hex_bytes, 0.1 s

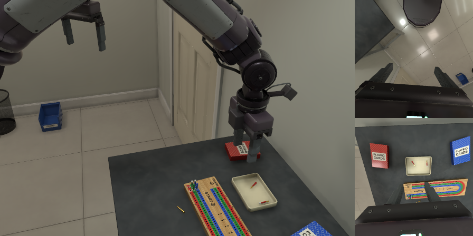R 164 463 562, 1 100 1, 33 1 -94, 55. L -271 315 873, 0 100 0, -90 0 44, 110. Camera 607, 0 55 83, 100 -1 0

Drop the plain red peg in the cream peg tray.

7E47F57D48008008003327FD7FD802800800800000
